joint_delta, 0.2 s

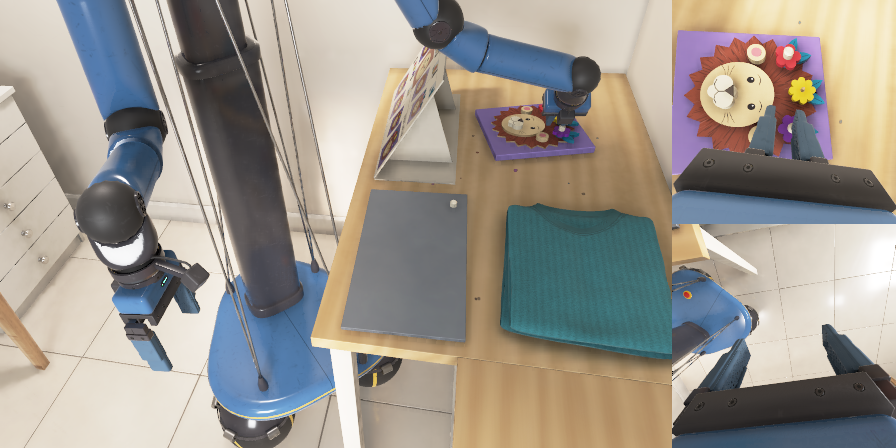R joints 16 -1 110 4 -104 115, 428 -305 175, 9 4 -99, 76 -64 5, 94. L joints 57 23 50 -39 -71 -84, 229 691 68, -45 40 -80, 64 77 2, 24. Torso joints 790. Base. Camera 977 -297 794, -67 33 -67, 50 86 -8

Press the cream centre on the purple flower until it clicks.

R494502502497496506500 L503505499511490485509 T499 B500500500
